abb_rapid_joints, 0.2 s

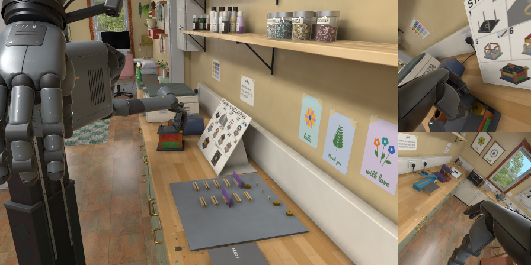R joints 62 114 -43 97 -100 91 -117, 478 -500 530, -1 0 -100, 50 -87 0, 96, tips 17 -13 122, 29 106 123, 6 107 125, -18 107 121. L joints -34 26 50 92 22 -58 36, 99 775 124, 0 0 -100, -15 -99 0, 27, tips 14 -24 124, 25 -68 125, 6 -68 125, -13 -40 66. Torso joints 848. Base. Camera 740 -763 660, -31 89 -32, 94 33 0
T_ROB_R: MoveAbsJ [61.7,113.7,-43.3,97.2,-100.3,90.9,-117.3], vmax, fine, tool0;
T_ROB_R: g_MoveTo 96.0;
T_ROB_R: Set_thumb [16.9,-12.7,121.9];
T_ROB_R: Set_index [29.1,106.0,123.5];
T_ROB_R: Set_middle [5.6,107.0,124.6];
T_ROB_R: Set_ring [-18.0,106.8,121.1];
T_ROB_L: MoveAbsJ [-34.2,26.2,49.6,91.9,22.3,-58.0,35.6], vmax, fine, tool0;
T_ROB_L: g_MoveTo 27.3;
T_ROB_L: Set_thumb [14.2,-24.1,123.6];
T_ROB_L: Set_index [25.4,-68.0,125.0];
T_ROB_L: Set_middle [5.6,-67.8,124.6];
T_ROB_L: Set_ring [-13.1,-39.9,66.3];
Set_torso [848.1];
Set_base [0.0,0.0,0.0];

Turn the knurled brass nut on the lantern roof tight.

T_ROB_R: MoveAbsJ [61.6,113.9,-43.5,97.2,-100.2,90.6,-117.4], vmax, fine, tool0;
T_ROB_R: Set_thumb [16.8,-12.7,121.9];
T_ROB_L: MoveAbsJ [-32.7,27.4,49.0,90.6,21.5,-58.2,36.3], vmax, fine, tool0;
T_ROB_L: g_MoveTo 23.2;
T_ROB_L: Set_thumb [15.7,-28.3,122.7];
T_ROB_L: Set_index [25.7,-68.1,124.5];
T_ROB_L: Set_middle [5.6,-68.2,124.6];
T_ROB_L: Set_ring [-13.2,-39.9,66.1];
